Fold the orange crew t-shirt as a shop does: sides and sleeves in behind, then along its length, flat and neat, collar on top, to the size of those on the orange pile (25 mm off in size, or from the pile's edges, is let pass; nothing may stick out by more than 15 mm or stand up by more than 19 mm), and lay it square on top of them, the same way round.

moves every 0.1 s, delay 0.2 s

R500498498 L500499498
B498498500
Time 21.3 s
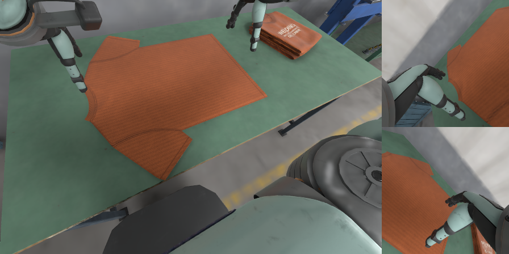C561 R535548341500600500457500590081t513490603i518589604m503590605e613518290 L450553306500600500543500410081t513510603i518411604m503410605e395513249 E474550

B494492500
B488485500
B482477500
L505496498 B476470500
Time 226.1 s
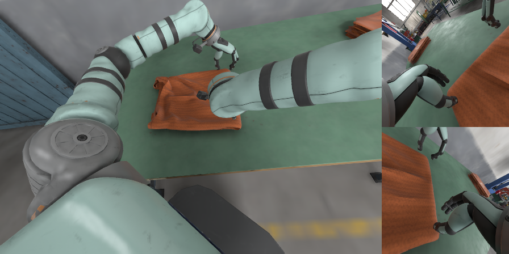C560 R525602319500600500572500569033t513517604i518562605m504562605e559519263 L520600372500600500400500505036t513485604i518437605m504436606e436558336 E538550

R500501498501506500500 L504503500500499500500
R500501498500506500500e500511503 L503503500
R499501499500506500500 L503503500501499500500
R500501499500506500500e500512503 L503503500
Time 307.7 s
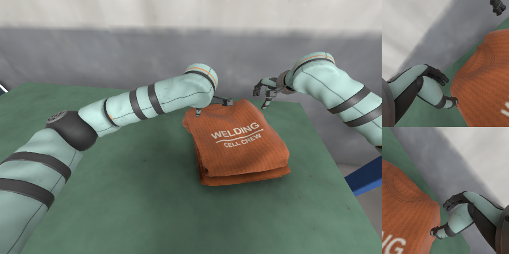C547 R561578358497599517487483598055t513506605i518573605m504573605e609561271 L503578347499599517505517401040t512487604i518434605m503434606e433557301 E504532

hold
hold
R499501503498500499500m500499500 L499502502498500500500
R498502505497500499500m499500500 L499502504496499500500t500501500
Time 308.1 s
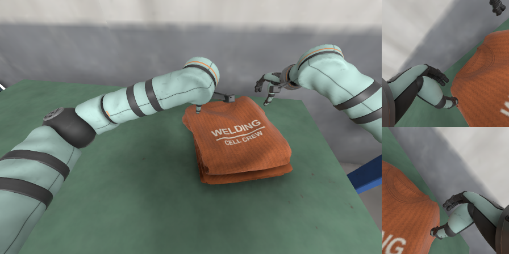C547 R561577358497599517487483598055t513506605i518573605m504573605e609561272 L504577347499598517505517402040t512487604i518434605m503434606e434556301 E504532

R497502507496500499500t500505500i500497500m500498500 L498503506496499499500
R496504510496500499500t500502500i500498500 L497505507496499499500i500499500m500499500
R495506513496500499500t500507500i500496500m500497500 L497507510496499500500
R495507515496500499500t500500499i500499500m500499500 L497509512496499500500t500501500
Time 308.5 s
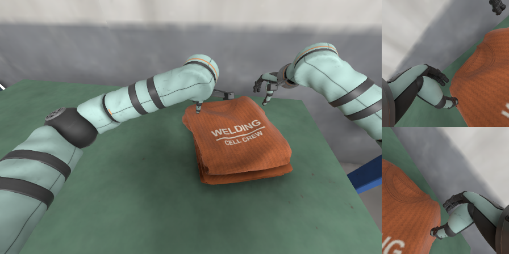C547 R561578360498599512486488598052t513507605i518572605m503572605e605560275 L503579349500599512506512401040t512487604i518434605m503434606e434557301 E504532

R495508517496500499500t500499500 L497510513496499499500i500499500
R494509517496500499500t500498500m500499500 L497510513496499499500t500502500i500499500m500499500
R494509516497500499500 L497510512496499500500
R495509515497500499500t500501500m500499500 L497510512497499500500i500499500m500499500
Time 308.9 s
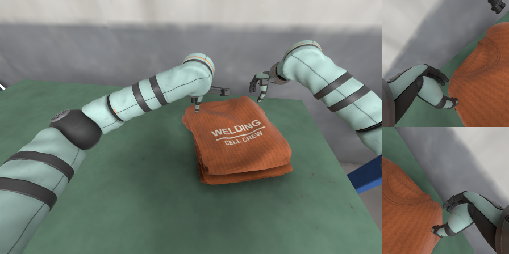C547 R559582367499600505486495599049t513509604i518570605m503571605e597560281 L502583355500600505508505400042t512488604i518433605m503433606e437558301 E504532

R496508514496500499500i500499500m500499500 L498510511497499499500i500499500
R496508511496501499500i500499500 L498510508496499499500t500501500i500498500m500499500
R497508508497501499500t500505500i500497500m500498500 L498509506496499499500i500499500
R498507505497500499500t500501500i500499500m500499500 L498507503497499500500
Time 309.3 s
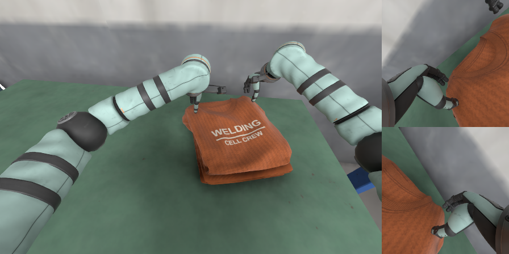C547 R557587374500600498486502599048t513509604i518570605m503570605e588559286 L502588360500600499509499400044t512489604i518433605m503432606e439560301 E504532

R499506501 L499506501498500500500
R499506499 L500507499
R499506498 L500507498
R500506498 L499506499
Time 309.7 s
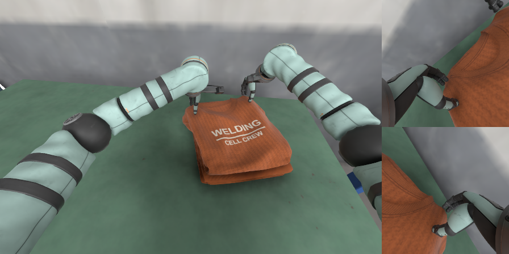C547 R557591376501600495487506599045t513511604i518568605m504569605e585559287 L501592362500600495510494401045t512490605i518432605m503432606e441561301 E504532

R500506498 L499506499
R499505498 L499505498t501500500
R499503499 L499503498
R499501499 L499502499
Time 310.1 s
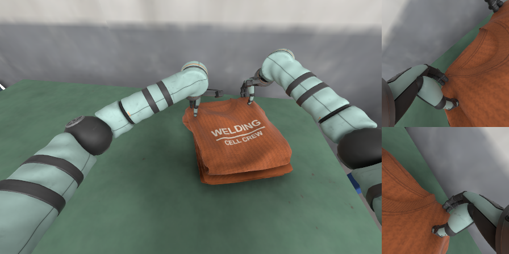C547 R557594376501600495487505599046t513510604i518568605m504569605e585561287 L502596362500600495510495401046t512490604i518432605m503432606e441563300 E504532

hold
R500500498
hold
hold
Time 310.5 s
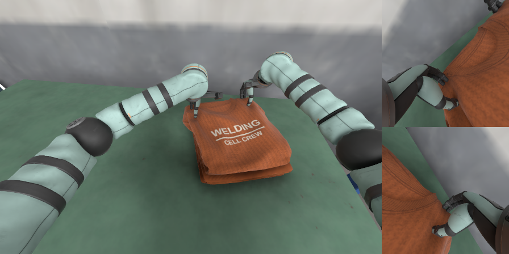C547 R556595377501600495486505599046t513510604i518568605m504569605e585561287 L502596362500600495510495401045t513490604i518432605m503432605e441563301 E504532

Li500499500m500499500
Lt501501500
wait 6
R499498499t500503500i500498500m500499500 L499499499t500496500i500502500m500501500
Rt501510499i500494499m500496499 L499498499t500490499i500506499m500503499
Rt501516498i500490499m500494499 L499498499t501484498i500510499m500506499
Rt501517497i500489498m500493498 L499498499t501483497i500511498m500506499
Rt501514497i500490499m500493499 Lt501486498i500509499m500507500
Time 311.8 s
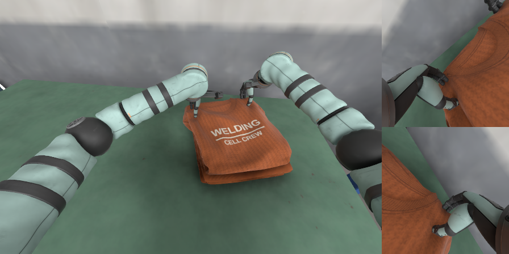C547 R556595377501600495487505599039t513514604i518565605m504567605e585561287 L502596362500600495510495401040t513486604i518435605m503433605e441563301 E504532

Rt500507499 Lt500493499m500506500
Rt500501500i500498500 Lt500498500m500504500
R500498498t499496502i500502501m500500501 Lt499503501i500499501m500501500
Rt499492502i500506501m500502501 Lt499508502i500495502m500498501
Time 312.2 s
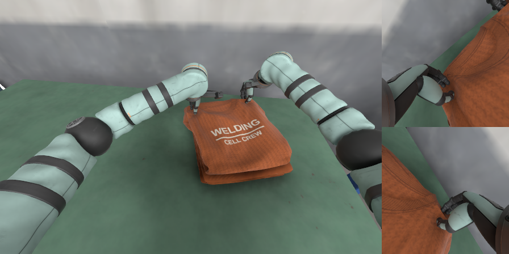C547 R556595376501600495487505599015t514529602i518554604m504559604e585561287 L501596362500600495510495401016t514471602i518445604m503441604e441563300 E504532

Rt499489502i500507501m500503501 Lt499511502i500493501m500496501
Rt499490502i500506501 Lt499510502
Rt500491501 L499498498t500509501i500497500m500498500
Lt500507500
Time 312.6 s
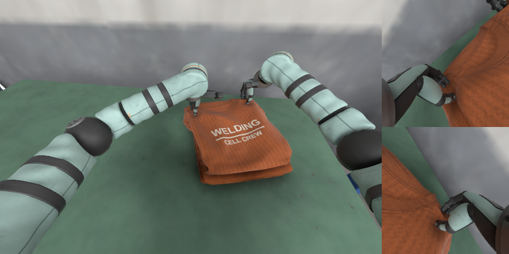C547 R557595376501600495487505599029t513520604i518561605m504561605e585561287 L501596362500600495510495401028t513480604i518439605m503439605e441563300 E504532

Rt500495500 Lt500506500
Rt500500501i500498500m500499500 Lt500501500i500501500m500501500
Rt500507499i500496499 Lt500492500i500503500m500502500
Rt501514497i500492498m500497499 Lt501485498i500507499m500504499
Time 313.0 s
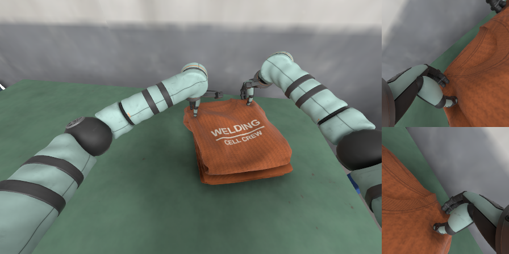C547 R557595376501600495487505599034t513515605i518562606m504562605e585561287 L501596362500600495510495401034t513485604i518438605m503438605e440563300 E504532

Rt501518496i500490498m500495499 Lt501481496i500509498m500505499
Lt501484496i500509498m500505499
Rt501510498i500494499m500496500 Lt500492498m500504499
Rm500497500 Lt500498500m500503500
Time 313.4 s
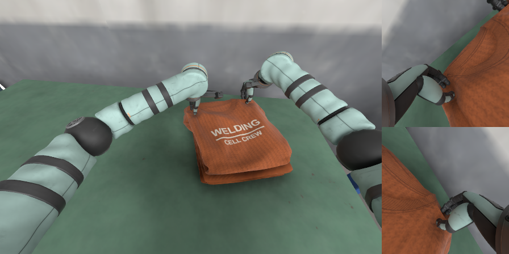C547 R557595376501600495487505599012t513531602i518552604m504558604e585561287 L501596362500600495510495401010t514468602i518447604m503443604e440563300 E504532

Rt500501500m500497500 Lt499502501i500500501
Rt500499501 Li500500501
Rt499498501i500500501 Lm500501500
Rt500499501i500499501 Lt500500501i500501500m500502500
Rt500504499i500497500m500498500 Lt500498500i500502500
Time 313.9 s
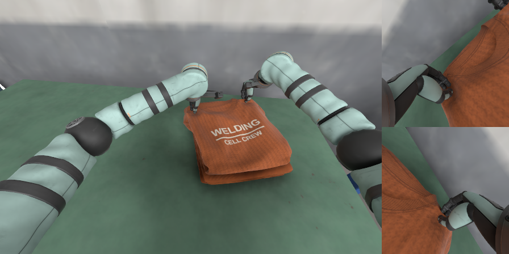C547 R557595376501600495487505599007t513533602i518550604m504554604e585561287 L501596362500600495510495401007t513467602i518450604m503446604e440563300 E504532

Rt500506498i499495498m500497499 Lt500497500m500503500
Rt501508497i499494498m500496499 Lt501492497i499506498m500504499
Rt501508497i499494498m500496499 Lt501492497m500504499
Lt501493497i500506498m500504499
Ri500494498
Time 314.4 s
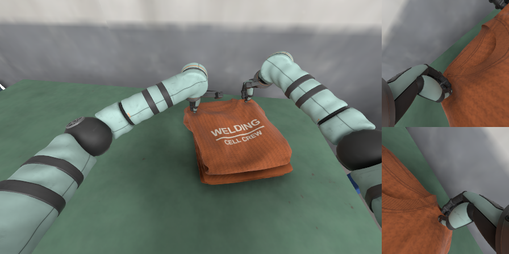C547 R557595376501600495487505599002t513535602i517548604m504550603e585561287 L501596362500600495510495401000t514462601i517453603m503451603e440563300 E504532

Rt501508497m500498500
Lt500495499
Ri500493498 Li499505498m500501500
Rt501509497m500498499
Lt501494498i499506498m500502500
Rm500497500
Ri500492497m500497499
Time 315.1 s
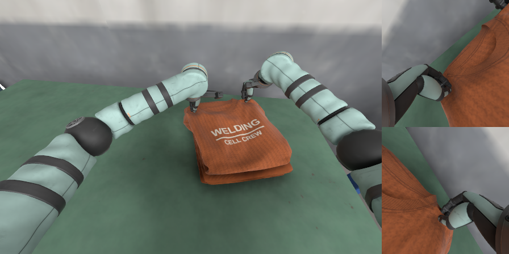C547 R557595376501600495487505599001t514535602i518548604m503549604e585561287 L501596362500600495510495401000t513461601i517454604m503454603e440563300 E504532

Li500507498
Rt501510496m500497499 Lt501493498m500501500
hold
Lt501493497i500507497m500502500
Lt501492496i500508497
hold
Li499508497m500502499
hold
Lt502493497
Lt500504503i500502501m500502502
hold
Lt500502502i500503500m500503501
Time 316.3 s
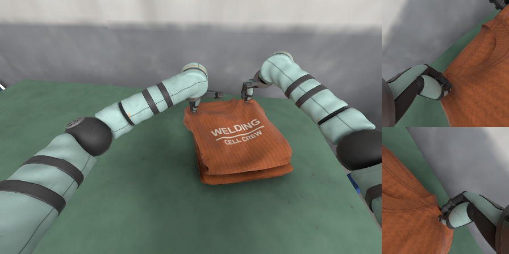C547 R557595376501600495487505599001t514535602i518548604m503549604e585561287 L501596362500600495510495401000t513461602i518454605m503456604e440563300 E504532

Lt500498501i500506499m500505500
Lt500497500m500505499
L499497498t500504501i500497500m500494500
L499494498t500507500m501492500
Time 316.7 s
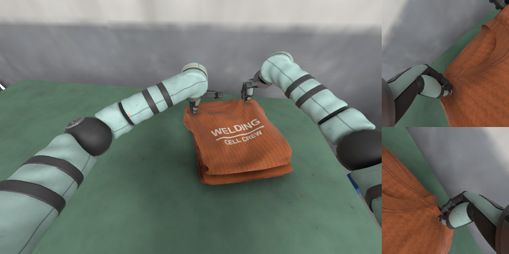C547 R557595376501600495487505599001t514535602i518548604m503549604e585561287 L501596362500600495510495401000t513464605i518456606m503459606e440563300 E504532

L499491499t500505499i499499500m500495500
L500490499t500506499i499496500m500495500
L500491498t500502500i500498500m500498500
L499494498t500506500i500494500m500494500
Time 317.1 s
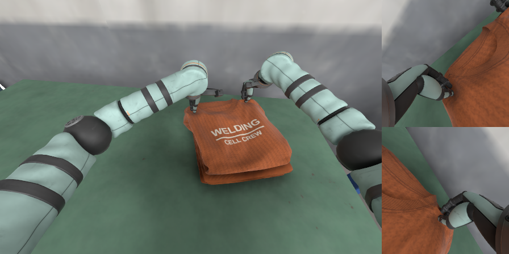C547 R557595376501600495487505599001t514535602i518548604m503549604e585561287 L501593362500600495510495401003t513469604i518453606m503453606e441561301 E504532

L499496498t500503500i500496500m500497500
L500497498t500507500i500493500m500493500
L500497498t500502500i500497500m500498500
L500497498t500507500i500493500m500493500
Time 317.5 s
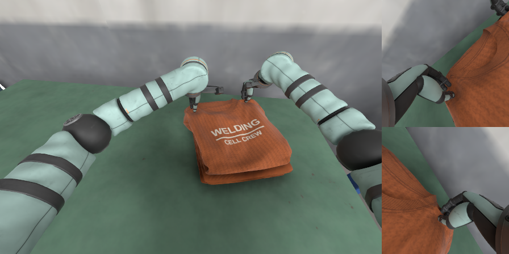C547 R557595376501600495487505599001t514535602i518548604m503549604e585561287 L501592361500600495510495401014t512474604i518448606m503448605e441561301 E504532

L500498497t500503500i500498500m500498500
L500498497t500508500i500493500m500493500
L500498497t500502500i500498500m500498500
Lt500507500i500493500m500493500
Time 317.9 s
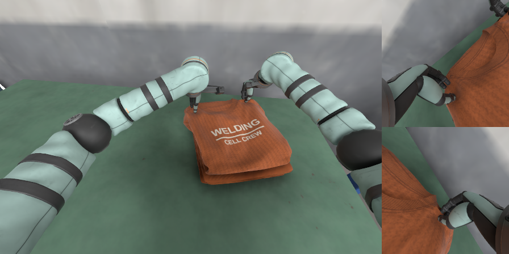C547 R557595376501600495487505599001t514535602i518548604m503549604e585561287 L502591361500600495510495401024t512479605i518442606m503442606e441560301 E504532

L500499498t500502500i500498500m500498500
L500500497t500507500i500493500m500493500
Lt501502500i500498500m500498500
L499500498t501507500i500493500m500493500
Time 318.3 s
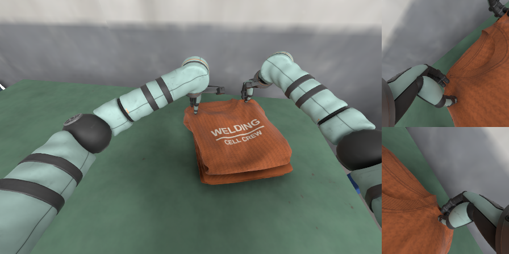C547 R557595376501600495487505599001t514535602i518548604m503549604e585561287 L502592360500600495510495401034t512484605i518437606m503437606e441561301 E504532

L499500498t500502500i500498500m500498500
L500500498t500507500i500493500m500493500
L500501498t500508500i500493500m500493500
L499502498t500507500
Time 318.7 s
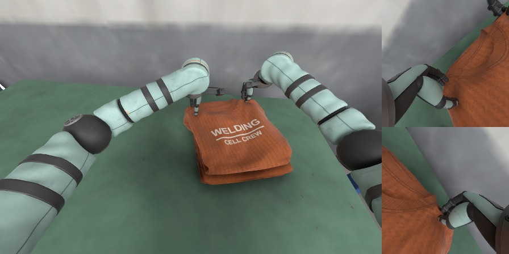C547 R557595376501600495487505599001t514535602i518548604m503549604e585561287 L502592360500600495510495401045t513489605i518432606m503432606e441561301 E504532

L499502498
L499503499
L500503499
L500503499
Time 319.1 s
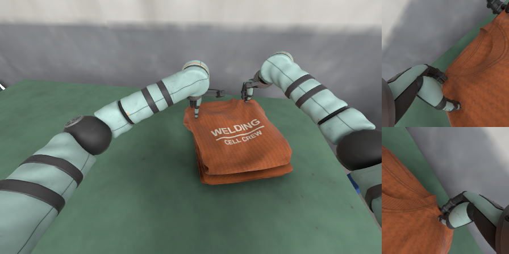C547 R557595376501600495487505599001t514535602i518548604m503549604e585561287 L502594360500600495510495401057t513495605i518426606m503426606e440562300 E504532

L499503498
L499502498
L499501499
hold
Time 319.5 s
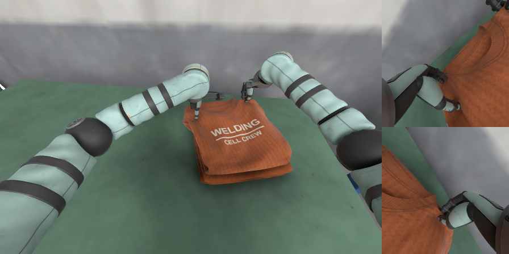C547 R557595376501600495487505599001t514535602i518548604m503549604e585561287 L502596360500600495510495401057t513496605i518426606m503425606e440563300 E504532

hold
Lt500501500m501500500
Li500500499
Lm501500499
Lm500499499
hold
Lm500499500
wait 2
L499500498
L499501498i499499501m500500501
L499501499
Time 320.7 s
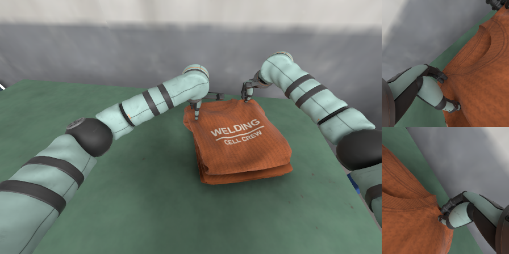C547 R557595376501600495487505599001t514535602i518548604m503549604e585561287 L502596360500600495510495401058t513496605i518425605m504425605e440563300 E504532

L499501499i499501501
Lt500497500i500503500m500501500
Lt500490500i500507500m500503500
Lt501484499i500511499m500505499
Lt501483499i500512500m500506500
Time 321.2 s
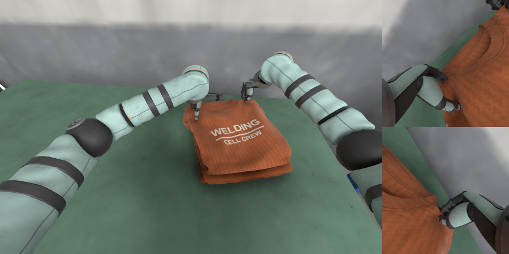C547 R557595377501600495487505599001t514535602i518548604m503549604e585561287 L502596360500600495510495401057t513495605i518426606m504425605e440563301 E504532

Lt501484498i500512499m500508499
Lt500491499m500507500
Lt500495499i500505499
Lt500503500i500498500m500500501
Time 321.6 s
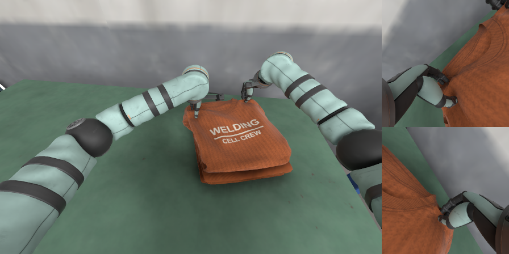C547 R557595377501600495487505599001t514535602i518548604m503549604e585561287 L502597360500600495510495401033t513481604i518438605m504433604e440563300 E504532

Lt500508501i500493501m500497501
Lt499509501i500492501
Lt499510500i500492500m500496500
Lt499509500i500493500m500496500
